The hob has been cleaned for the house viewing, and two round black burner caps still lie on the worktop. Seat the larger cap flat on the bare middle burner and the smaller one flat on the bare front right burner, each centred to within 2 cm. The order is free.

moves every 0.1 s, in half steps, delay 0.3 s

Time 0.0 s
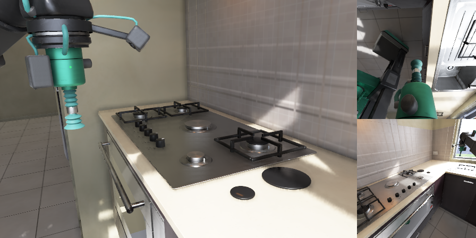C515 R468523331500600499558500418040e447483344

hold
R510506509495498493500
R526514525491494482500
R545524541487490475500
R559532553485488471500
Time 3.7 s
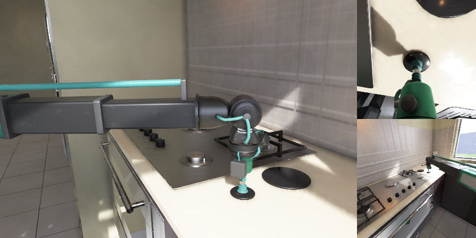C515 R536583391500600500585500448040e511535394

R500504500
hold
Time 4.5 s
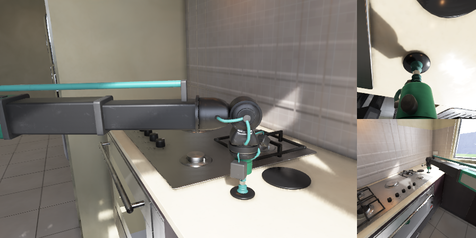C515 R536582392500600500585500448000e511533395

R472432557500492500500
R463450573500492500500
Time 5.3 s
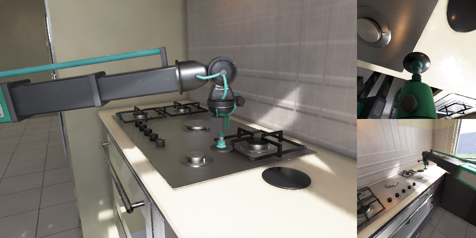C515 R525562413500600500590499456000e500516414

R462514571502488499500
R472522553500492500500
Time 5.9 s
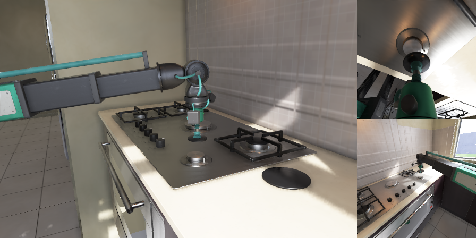C515 R512565438500600500595500468000e487519435

hold
R500504500
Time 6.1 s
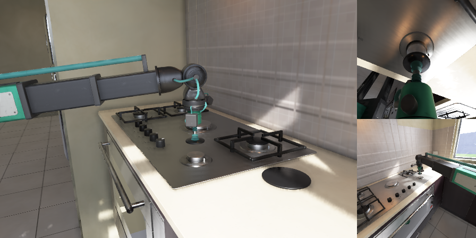C515 R511567440500600500595500468000e486521437

R500520500
R500536500
R501538502500498500500
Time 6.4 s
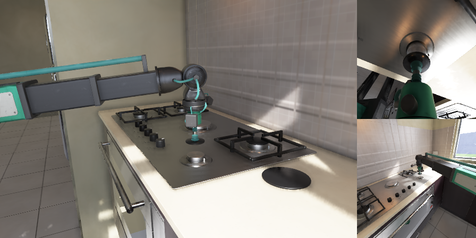C515 R511567440500600500595500468000e486521437

R500534500
R500526500
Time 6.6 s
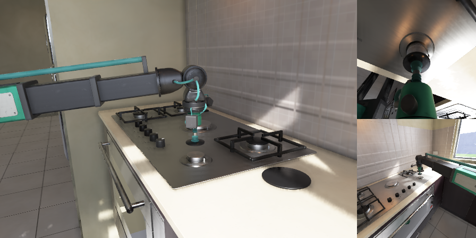C515 R511569440500600500595500468000e486523437

R500516500500500500530
R500508500
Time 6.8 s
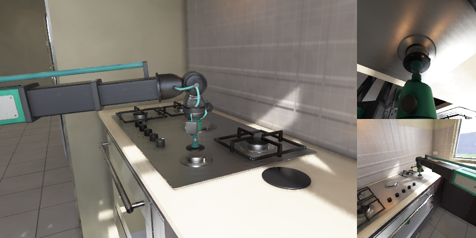C515 R511574440500600500595500469000e486528437

R500504500
hold
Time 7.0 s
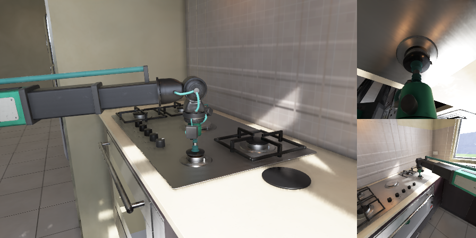C515 R511577440500600500595500469000e486530437

hold
hold
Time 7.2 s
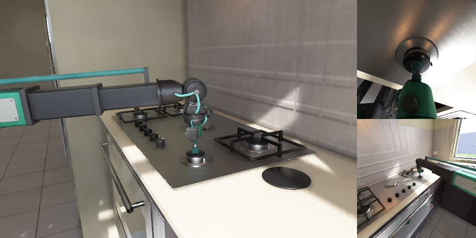C515 R511577440500600500595500469000e486530437

R502484499500500494500
R506464498502502487500
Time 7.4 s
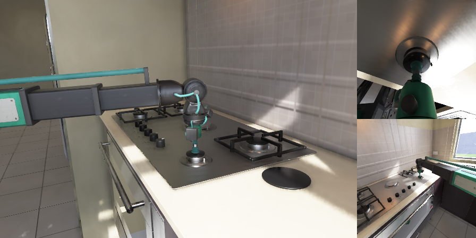C515 R511577440500600500595500469040e486530437

R517440489503502480500
R534426481503504473500
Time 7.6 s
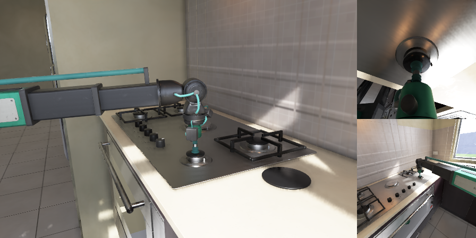C515 R511577440500600500595500469040e486530437

R559432468502506470500
R580446456502506465500
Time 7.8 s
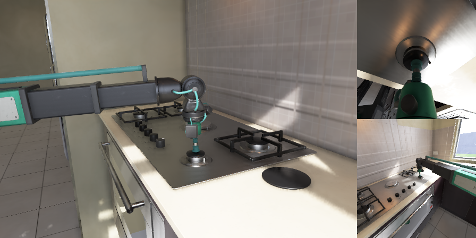C515 R512574440505600501595496469040e485527437

R592468450502508465500
R596486448502508465500
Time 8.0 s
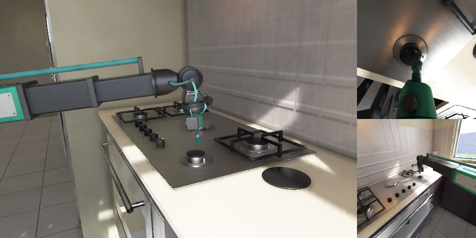C515 R515566438514599502594487468040e483521434

R600496447502508470500
R597502446501508480500
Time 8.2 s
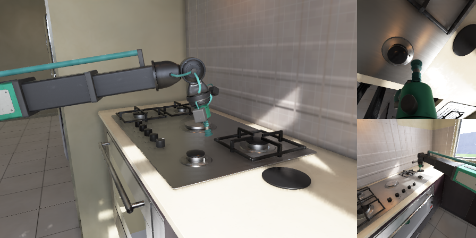C515 R524560433527596502591476465040e486516430

R597510446500508494500
R597520446499506509500
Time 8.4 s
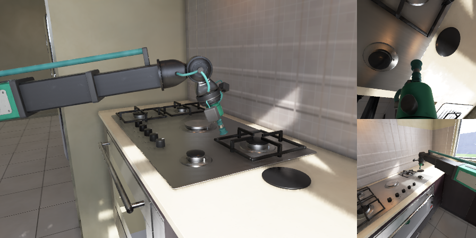C515 R537558426541591502584462462040e493517423

R587534454499506522500
R571546462499504528500
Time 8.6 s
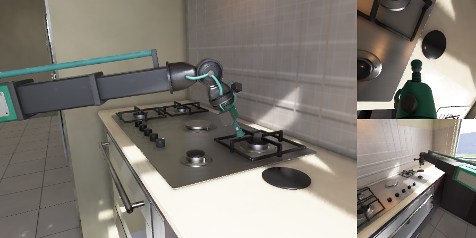C515 R544558422546589501582459460040e497518421

R546552475501502532500
R521548488502502529500
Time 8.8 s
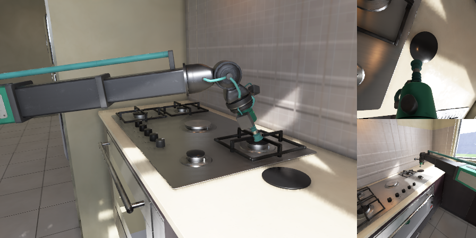C515 R555560416544590500582460458040e509519416

R507532495500502519500
R500510500
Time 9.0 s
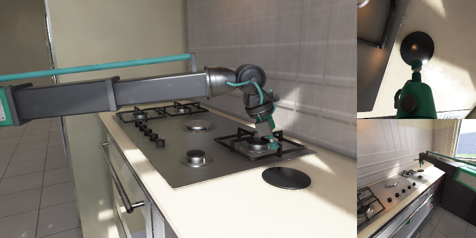C515 R563565411534594499584469456040e521522412

hold
hold
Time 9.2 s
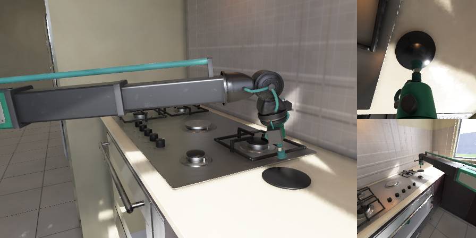C515 R566571410523597500587479455040e529525411

R508516499500500511500
R514532497501500521500
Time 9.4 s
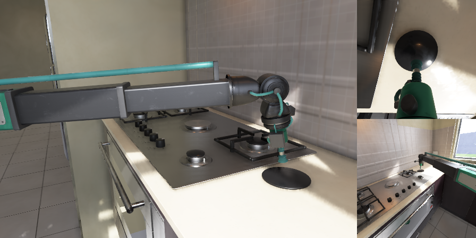C515 R566572410520598499587481455040e531526411

R516540496501500525500
R508538497501500525500
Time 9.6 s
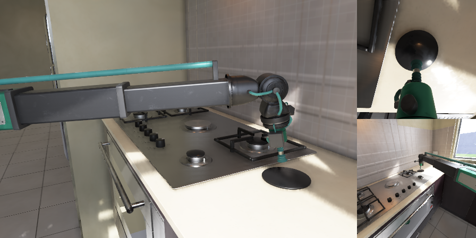C515 R566572410520598499588482455040e532527411

R504532499500500517500
R502524499501500508460
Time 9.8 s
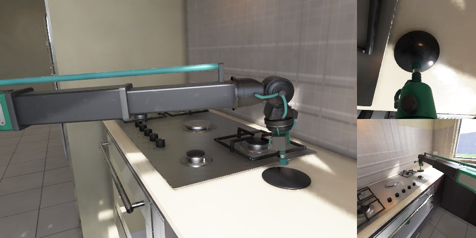C515 R567575410513599500589488455040e536528411

R499518498
R497514499
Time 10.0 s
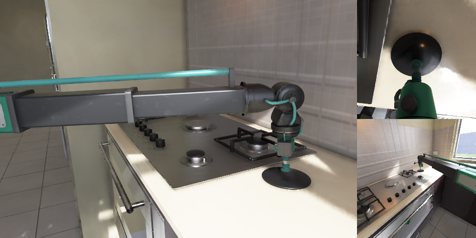C515 R568579409504600500589496455040e541532410

R500510500
hold
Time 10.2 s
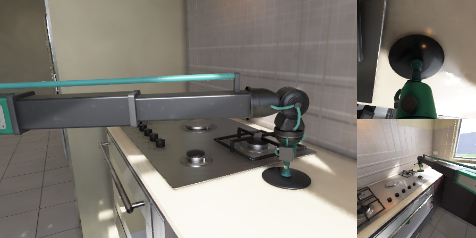C515 R569583409500600500589500455040e543535410

hold
R501488502
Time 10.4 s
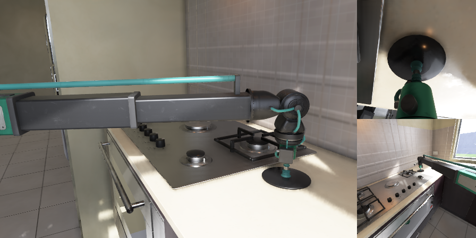C515 R568584409500600500589500455000e543536410

R499468504
R494440513500498500500
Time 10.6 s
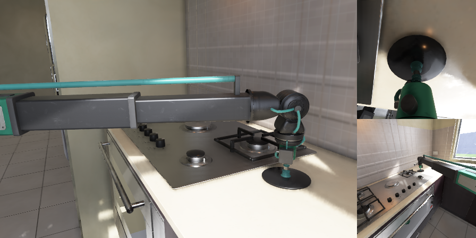C515 R568584409500600500589500455000e543536410

R487420524
R479418548500494500500
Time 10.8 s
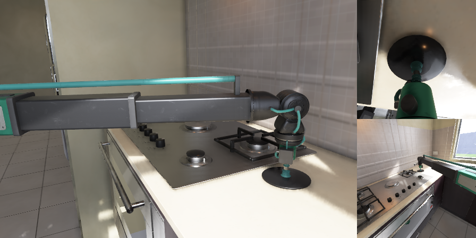C515 R569582409500600500589500455000e543533410

R472430570500492500500
R465452585500490500500
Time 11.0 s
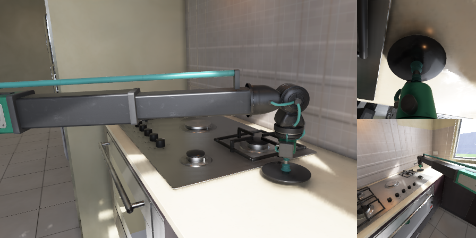C515 R568578410500600500590500456000e543530411

R461472593500488500500
R458488596500488500500
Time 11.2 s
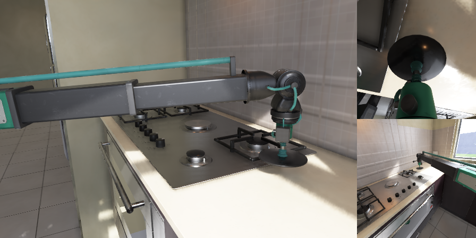C515 R566569415500600500590500457000e541522415

R457494600500488500500
R457498600500488500500
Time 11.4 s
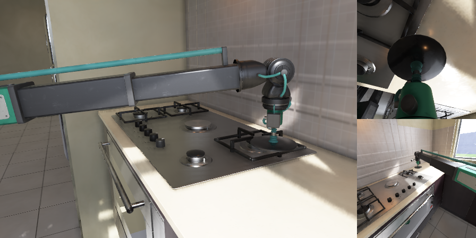C515 R562563424500600500592500460000e537517423

R459498600500488500500
R458498602500486500500
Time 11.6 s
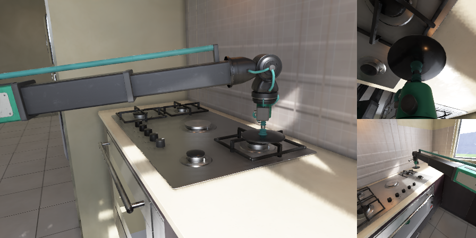C515 R558562434500600500594500465000e533516432

R459498598500486500500
R459498598501488502500
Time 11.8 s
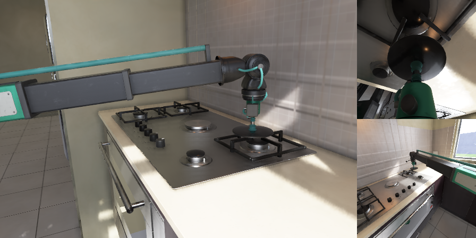C515 R554562445500600500595500469000e529516442

R459498598501488502500
R457498600502486499500
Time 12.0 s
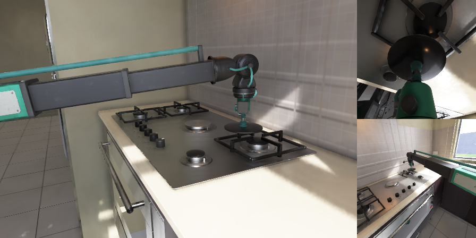C515 R549562456500600500597499474000e524516452

R457498600502486499500
R457498600500486500500
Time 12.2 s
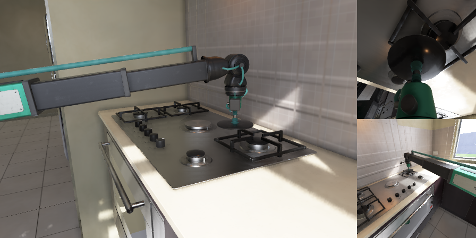C515 R545562466500600500598500478000e520516461

R461498597500488500500
R461498597500488500500
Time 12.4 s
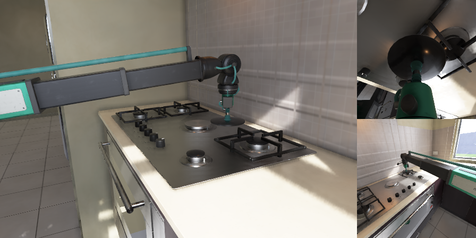C515 R540562477500600500599500483000e516516470

R457498600500486500500
R457498598500486500500
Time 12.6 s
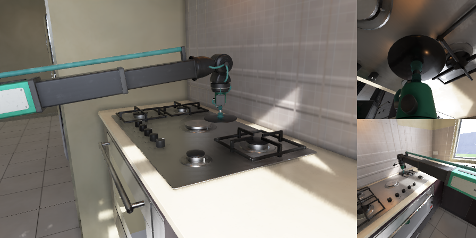C515 R535562490500600500599500490000e510516485

R459500598500486500500
R462504590500488500500
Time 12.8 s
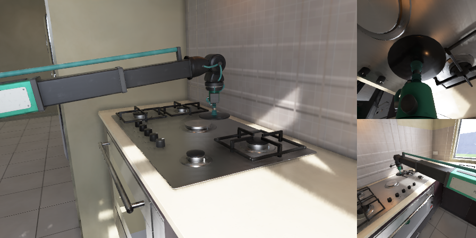C515 R532562499500600500600500493000e508516490

R466512582502488499500
R474520563502492499500
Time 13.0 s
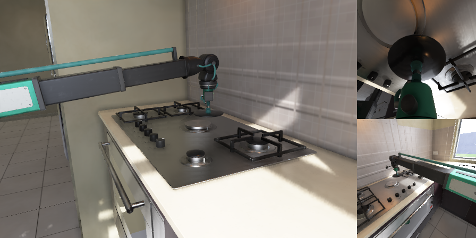C515 R527562509500600500600500498000e504516500

R483526540501494502500
R493518517
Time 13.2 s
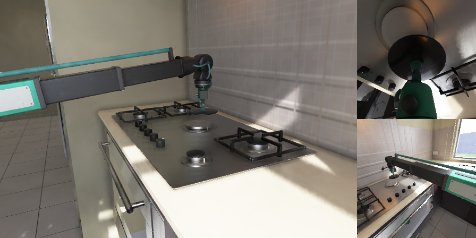C515 R523563519500600499600500503000e500517508

R498504505
hold
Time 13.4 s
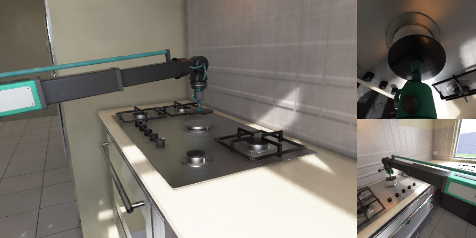C515 R520565527501600500600499507000e497519515

hold
R499516498
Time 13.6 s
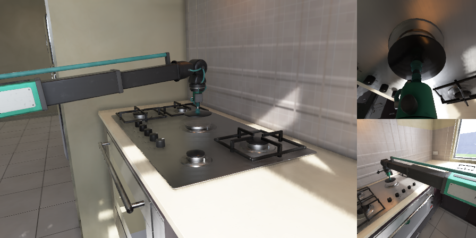C515 R519568529500600500600500508000e497521517

R499534496
R499540496
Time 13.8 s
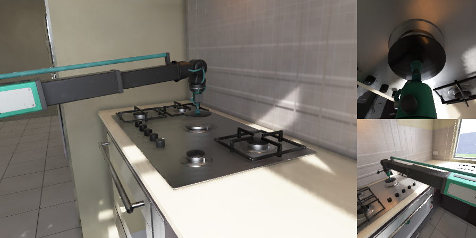C515 R519567529500600500600500508000e497521517

R499532498
R499522498
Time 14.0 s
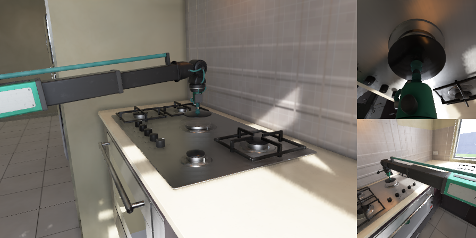C515 R519570529500600500600500508000e497524516

R500514500499500498530
R500510500
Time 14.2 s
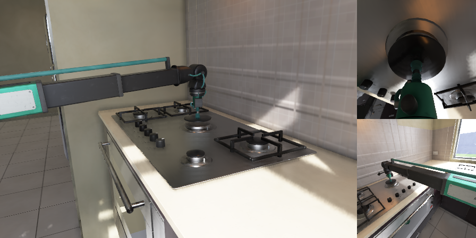C515 R519574528500600500600500508000e497528516

hold
hold
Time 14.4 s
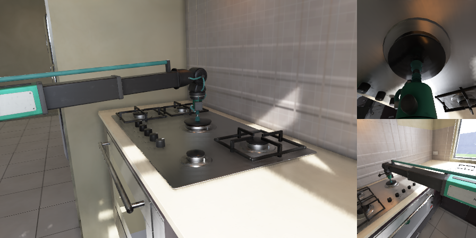C515 R519577528500600500600500508000e497529516

R500504500
hold
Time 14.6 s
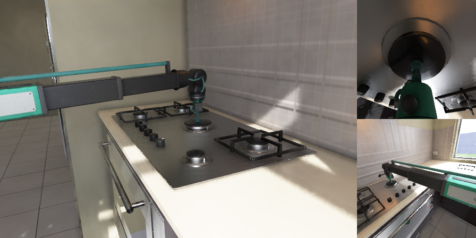C515 R519577528500600500600500508040e497530516

hold
hold
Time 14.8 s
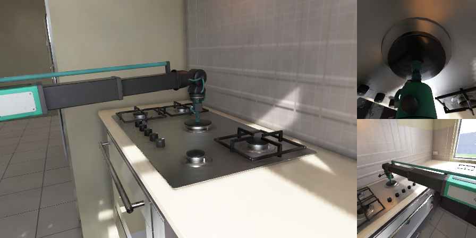C515 R519577528500600500600500508040e496530516

hold
R500492500501500497500
R500478500504500494500
R497466499510500486500
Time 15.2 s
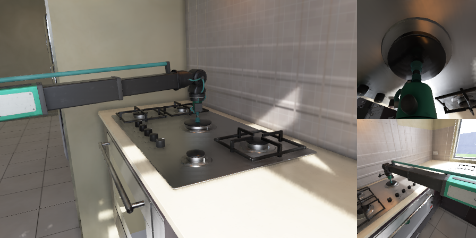C515 R519577528500600500600500508040e496530516

R494456496513500478500
R489448493516500473500
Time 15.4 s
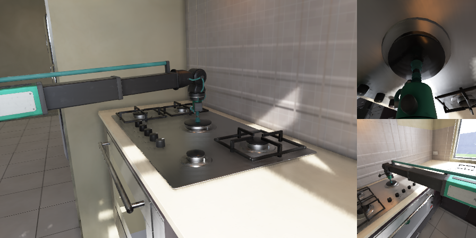C515 R519576528502600501600498508040e496529516

R485442493516500469500
R479440488516500469500
